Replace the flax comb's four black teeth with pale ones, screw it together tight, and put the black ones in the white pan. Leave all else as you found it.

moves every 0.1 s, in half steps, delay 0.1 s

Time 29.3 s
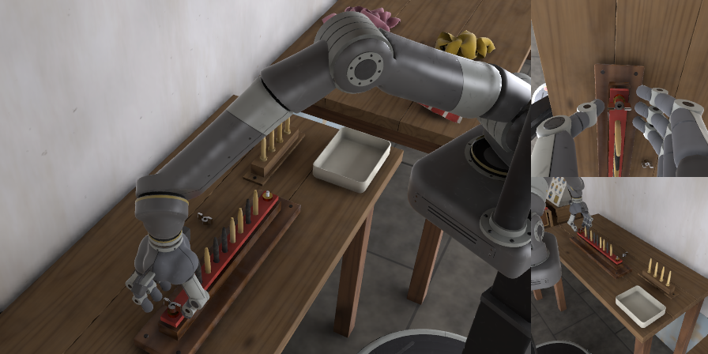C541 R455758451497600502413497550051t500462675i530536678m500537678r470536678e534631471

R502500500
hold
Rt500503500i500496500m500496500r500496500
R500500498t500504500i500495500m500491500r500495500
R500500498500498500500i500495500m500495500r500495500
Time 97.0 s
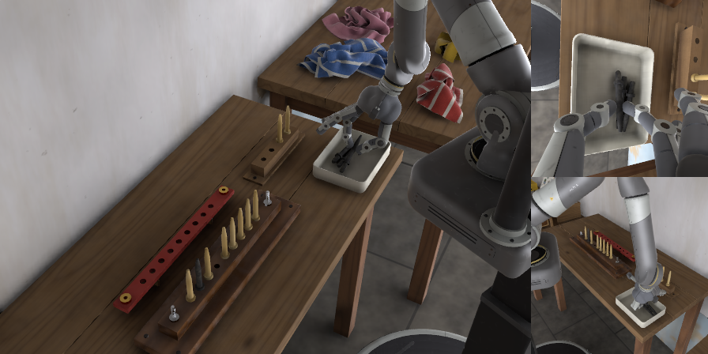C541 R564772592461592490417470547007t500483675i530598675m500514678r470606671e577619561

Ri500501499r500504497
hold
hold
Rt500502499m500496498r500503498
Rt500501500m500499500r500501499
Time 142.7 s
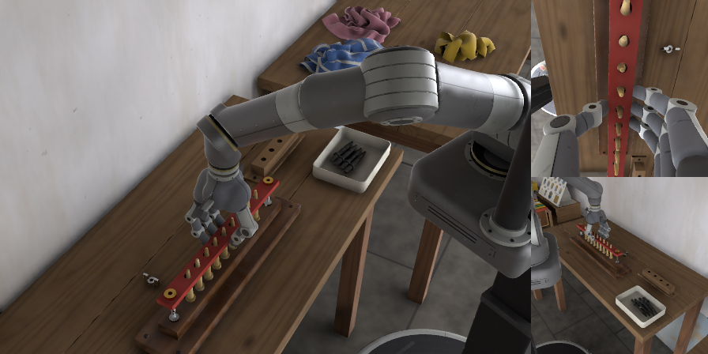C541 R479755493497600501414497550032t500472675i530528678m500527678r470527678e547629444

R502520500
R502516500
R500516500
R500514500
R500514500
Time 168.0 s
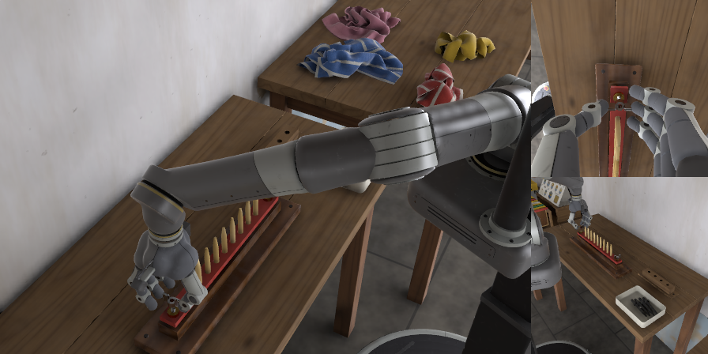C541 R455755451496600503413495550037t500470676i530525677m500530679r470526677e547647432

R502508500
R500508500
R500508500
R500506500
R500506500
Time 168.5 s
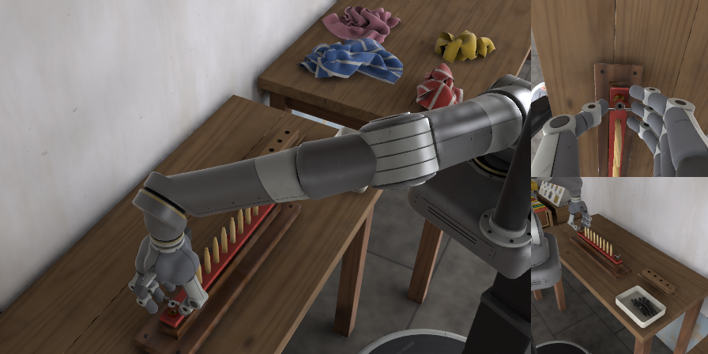C541 R455757451496600504414494550037t500470676i530525677m500530679r470526677e547648431

R500506500
R500506500
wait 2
Rt500504499m500493498
Rt500501500m500498500
Rt500499500i500501500m500501500r500501500
Rt500498500i500503500m500502500r500503500
Rt500497500i500504500m500503500r500504500
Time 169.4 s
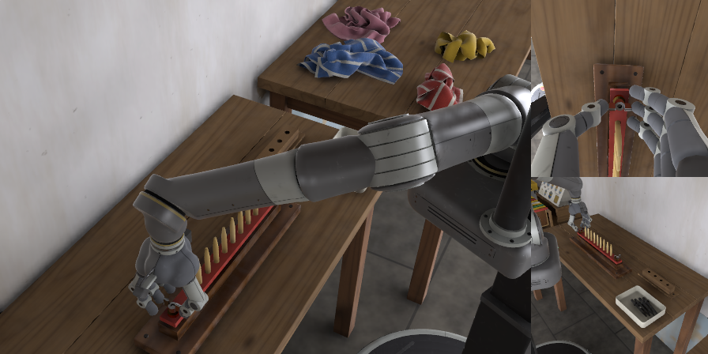C541 R455758451495600504414494550040t500468676i530525677m500531679r470526677e547649432

Rt500496500i500505500m500504500r500505500
Rt500494500i500509501m500505500r500507501
Rr500507501
Rm500502499
Ri500503500m500500499
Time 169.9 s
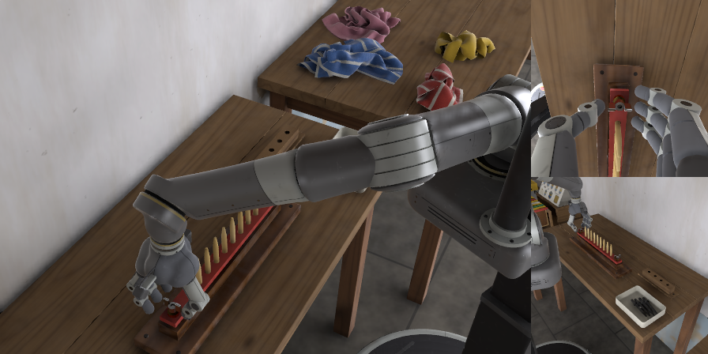C541 R455758451495600504414494550051t500462676i530535678m500537679r470535678e547649432

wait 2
R500500500
R489498493498500498500e490514503
R476496487496500497500
R461498491496500497500
R450500501
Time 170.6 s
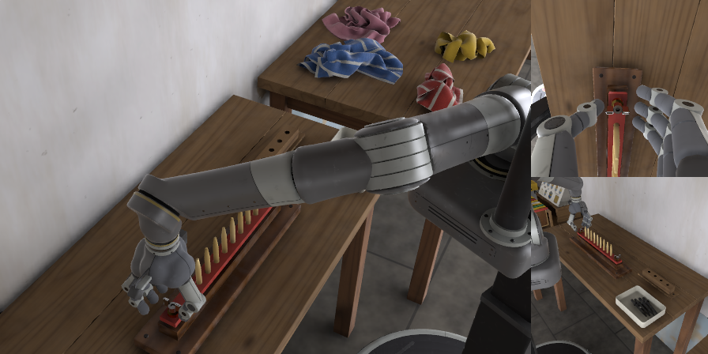C541 R452758449497600503413496550052t500461676i530537678m500536678r470536678e545651433

R452500516
R462500531
R480500547
R501498554
R530498542
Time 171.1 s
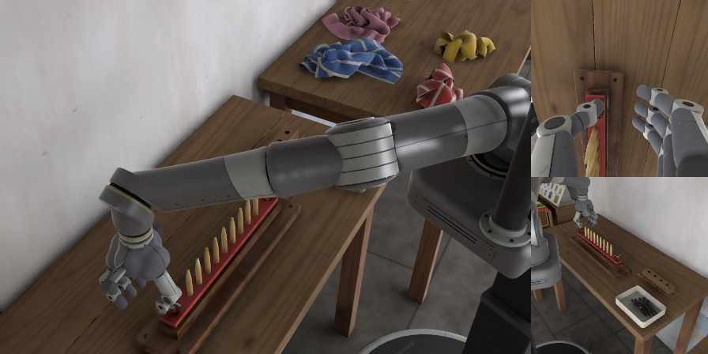C541 R441758455498600502413497550052t500461676i530537678m500536678r470536678e536657443

R552500525e527466472
R553502489
R539502457t500496501
R507502445
R477502447t500495501
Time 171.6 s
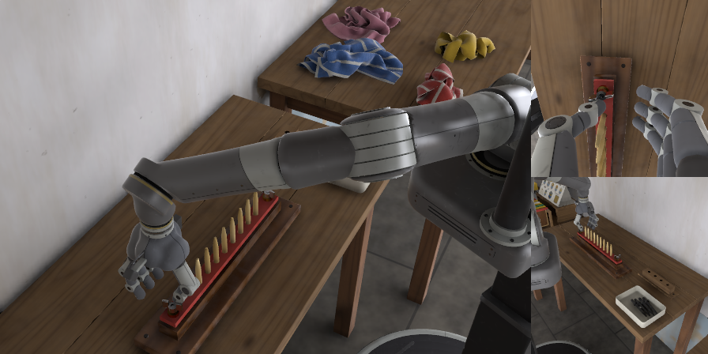C541 R451758458497600501414497550049t500464675i530537678m500537678r470536678e541650437

R454502474
R448502507
R467500539
R495500557t500503499e490496517
R527500549t500504499e511474494
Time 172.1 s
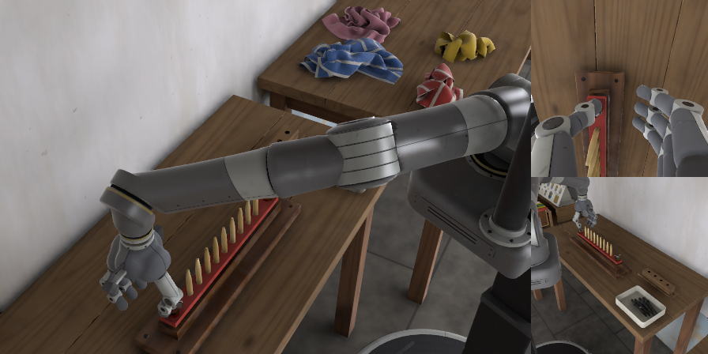C541 R441758454498600501413498550056t500457676i530537678m500536678r470536678e536657442

R554502539e527462476
R556500495e536468463
R541502458e533484461
R509504442t500496501
R479502446t500495501
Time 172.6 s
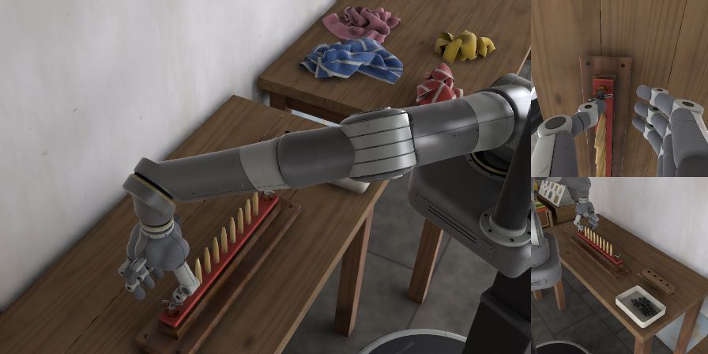C541 R450758458497600501414497550049t500465675i530537678m500537678r470536678e541651437

R454500474
R449502509t500499501
R467500539t500501500
R493500555t500503500
R527500549t500504500
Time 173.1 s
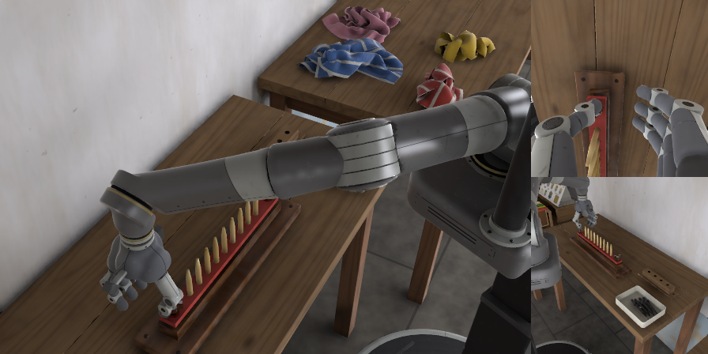C541 R441759454498600501413498550056t500457677i530537678m500537678r470536678e536658442

R554502539e527464474
R558502496e535472459
R543502458
R509504444t500496500
R479502446t500495500
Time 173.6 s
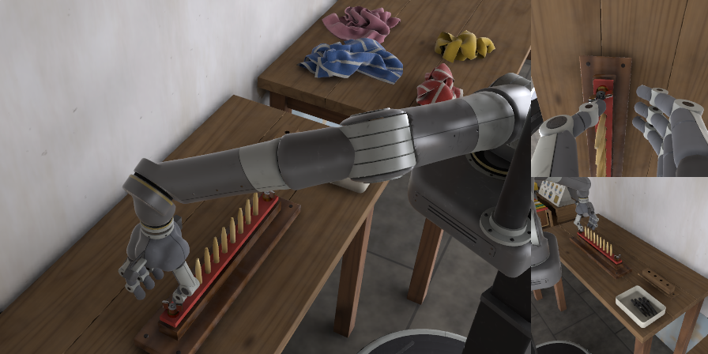C541 R451759458497600501414497550048t500465676i530537678m500537678r470536678e541651437

R454502472
R448502507t500499500
R467500539t500501500
R493500555t500502500
R527500549t500504500e509476495
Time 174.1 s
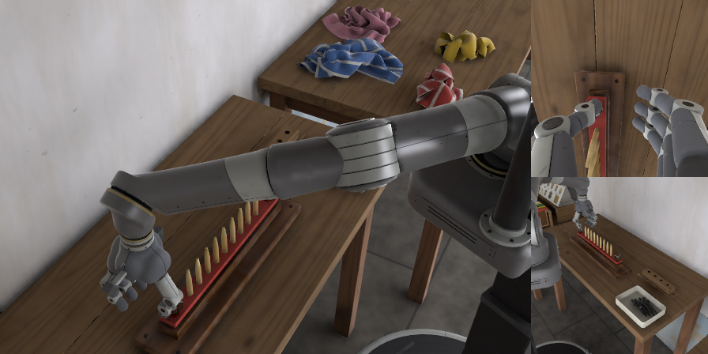C541 R441759454498600502413497550056t500458676i530537678m500537678r470536678e536658442

R554502541e527464474
R558502498e536468463
R543502458
R511502442t500496501
R479500444t500495501
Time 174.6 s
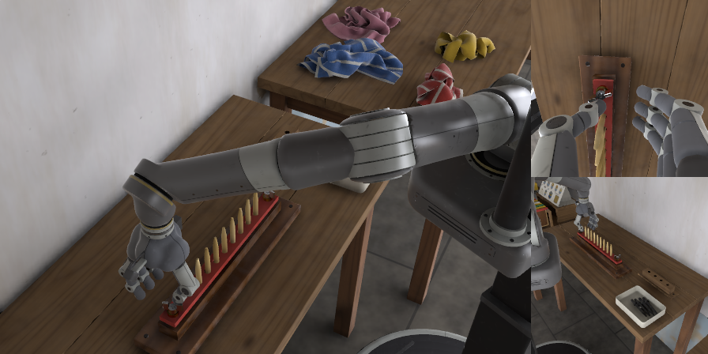C541 R451759458497600501414497550048t500465675i530537678m500537678r470536678e541651437

R456502471t500496500
R448504505
R461500527t500501499
R480500535t500504499
R496498533
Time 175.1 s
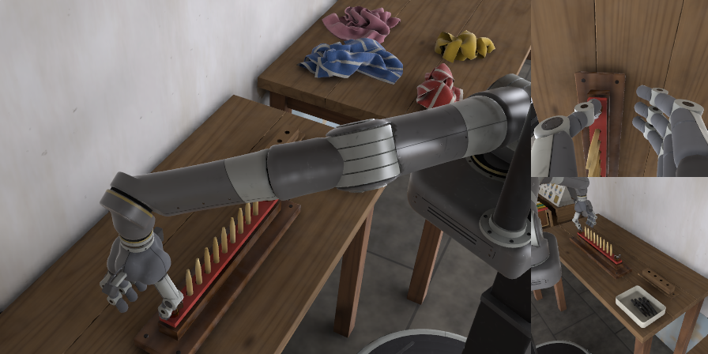C541 R441759453498600502413498550057t500456676i530537678m500537678r470536678e536658442

R504500532t500507499
R508500529t500507499
R510500529t500508499
R509500525t500507499
Rt500505500
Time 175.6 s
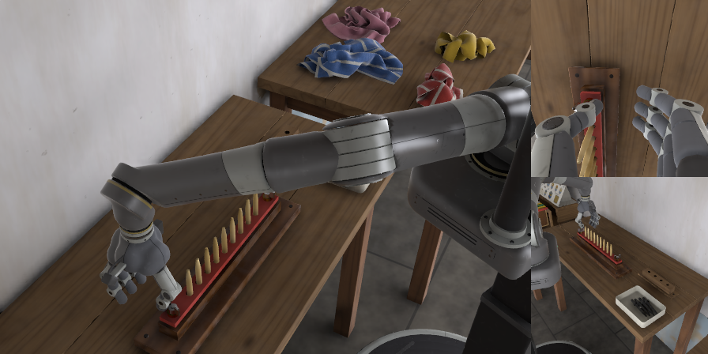C541 R441759457497600500414497551053t500460676i530537678m500537678r470536678e535657444

hold
hold
R508502513t500500501
R510502515
R512502515t500498500e505498491
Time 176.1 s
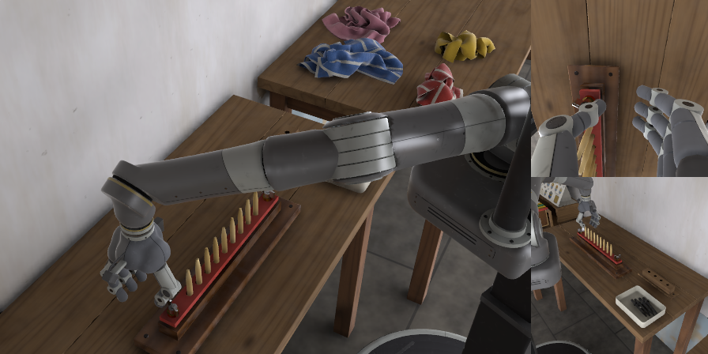C541 R441759458497600501414497551048t500465675i530537678m500537678r470536678e535657444

hold
R510504515t500496500
Rt500495501
Rt500494501
R508502513t500494501
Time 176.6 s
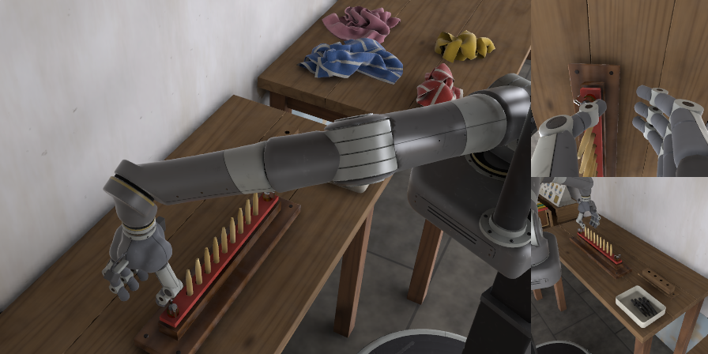C541 R442759459497600501414497551048t500465675i530537678m500537678r470536678e536656443

Rt500493501
R510502513t500492501
R512502515t500492501
R514502516t500491501
R514502514
R514502514t500490501
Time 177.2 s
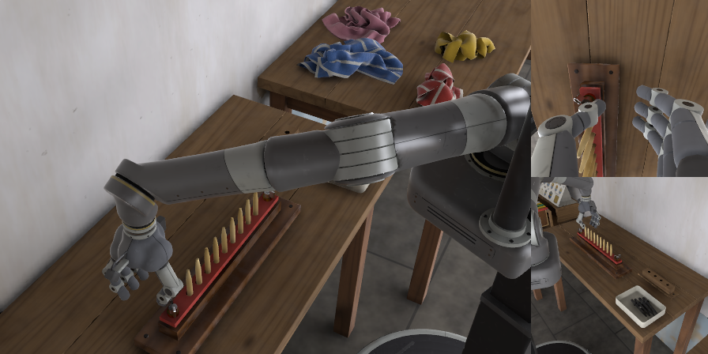C541 R442759459497600501414497552049t500464675i530537678m500537678r470536678e536656443

hold
Rt500489502
hold
Rt500488502
R508502511
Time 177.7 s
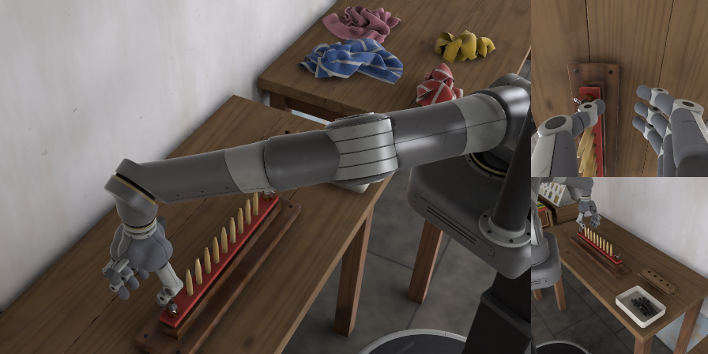C541 R442759459497600501415497552050t500463676i530537678m500537678r470536678e536656443

R499500508t500488501
R494494503
R494484499
R494470499
R492464513t500498500
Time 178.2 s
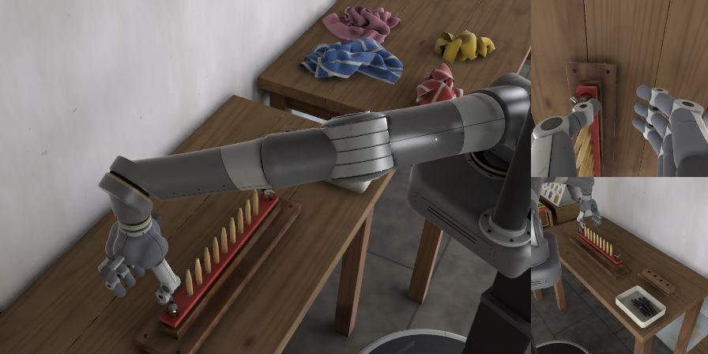C541 R440756460498600501414497551060t500454677i530537678m500537678r470536678e535657445

R482478551t500505500
R479496585t500508499
R503502598t500508499e486492532
R533500599
R550496592
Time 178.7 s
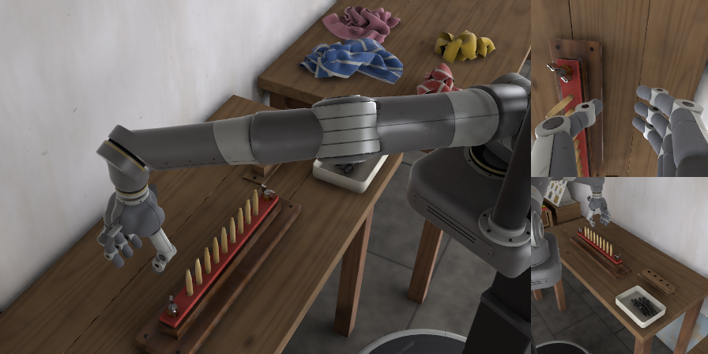C541 R438753478498600501414498550054t500459676i530537678m500537678r470536678e531655452

R555498594
R553502596
R555500596e503470520
R555498594
R555500594
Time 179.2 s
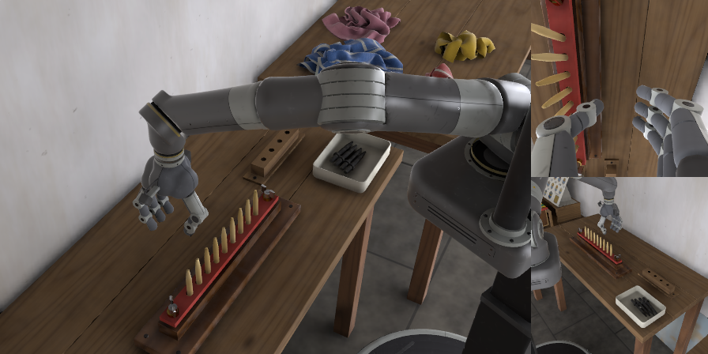C541 R453753504497600501413497550053t500461676i530537678m500537678r470536678e533643457

R553500594
R555500594e497478537
R555498594e495482539
R556498591e498480543
R565500582e501478538
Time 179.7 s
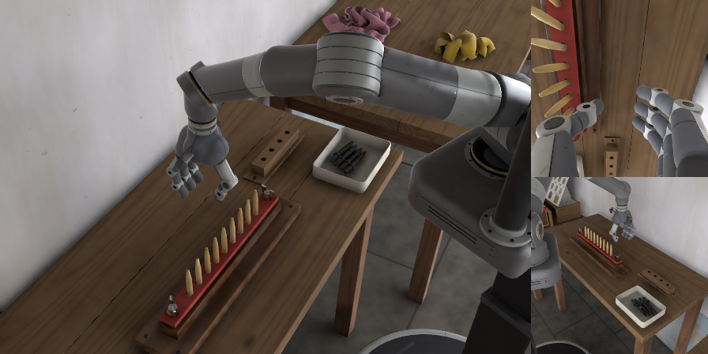C541 R468753530497600501413497550053t500461676i530537678m500537678r470536678e532636468

R573500563
R578506522
R575516486
R550528481
R520534495
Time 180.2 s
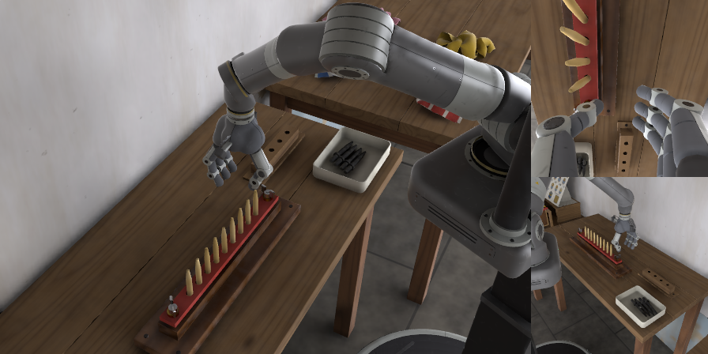C541 R488755538497600501413497550052t500461676i530537678m500537678r470536678e535627473

R503524510
R500508518
R502500518e495508507
R504500514
R506500511
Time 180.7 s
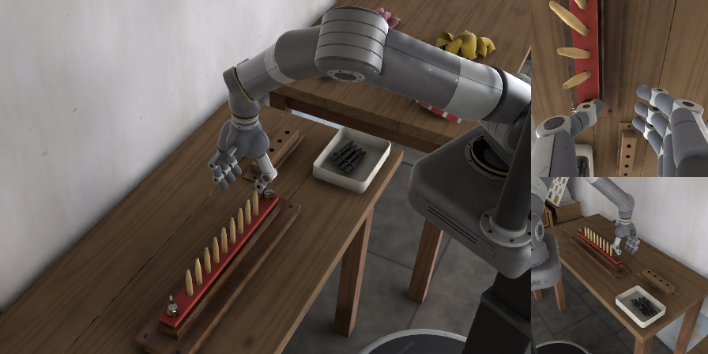C541 R489759541497600501414497550053t500461676i530537678m500537678r470536678e533630475

R508498515t500501500
R508498515
R508500517
Rt500501500
hold
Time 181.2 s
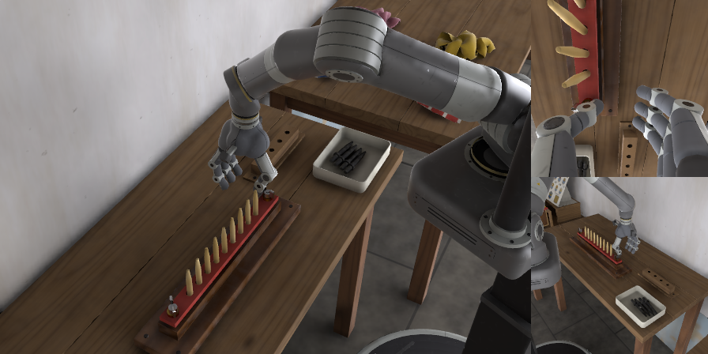C541 R489759542497600501414497551052t500461676i530537678m500537678r470536678e533630475

hold
R501498510t500492500i500509500m500509500r500509500
R497496504t500481500i500517500m500517500r500518500
R494490497t500477500i500517500m500517500r500518500
R497480490t500477499
R499468490t500480499m500505500
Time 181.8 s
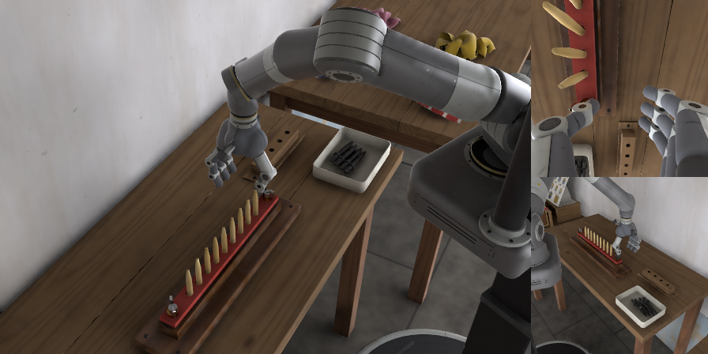C541 R488759542497600501414497551076t500451676i530550678m500550678r470551678e533630475

R501456494500498500500t500483498
R500434498t500501500e523466489
R502414498t500508501e532456486
R511406492t500509501e540448485
R521406489e548446484
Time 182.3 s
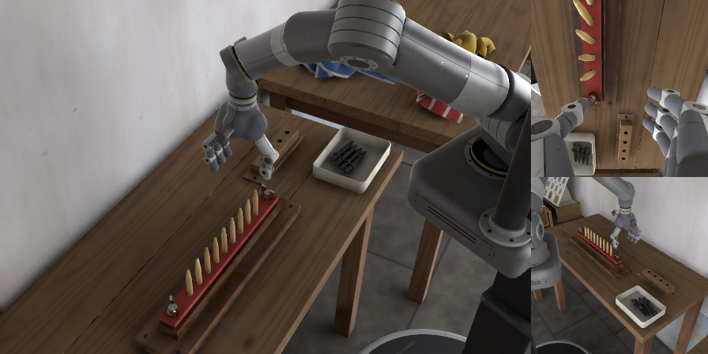C541 R488743540497600502413496550095t500436675i530555678m500555678r470555678e540621472

R528408486t500503500e554444483
R534418481e556448483
R530438484e545460486
R521460489
R510482497
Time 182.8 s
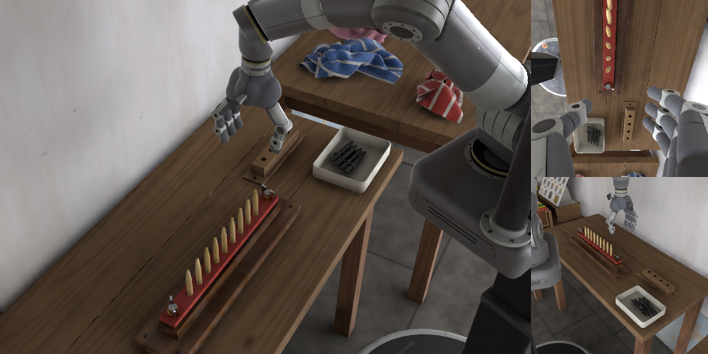C541 R496720536496600502413496550090t500442676i530555678m500555678r470555678e554606467

hold
hold
R500500500
hold
hold
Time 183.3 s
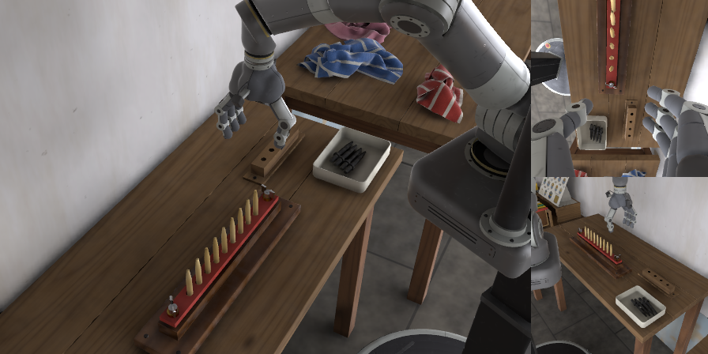C541 R497718536497600502413497550090t500442676i530555678m500555678r470555678e556605467

hold
hold
hold
hold
hold
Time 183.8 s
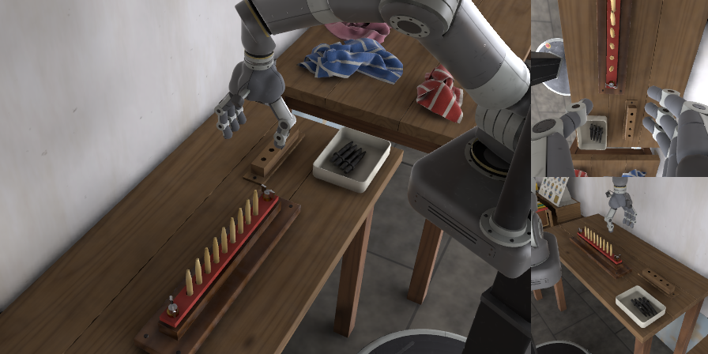C541 R497718536497600502413497550090t500442676i530555678m500555678r470555678e556605467

hold
hold
hold
hold
hold
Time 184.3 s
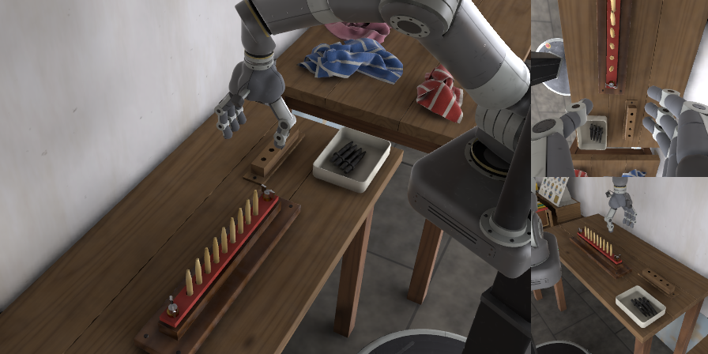C541 R497718536497600502413497550090t500442676i530555678m500555678r470555678e556605467

done
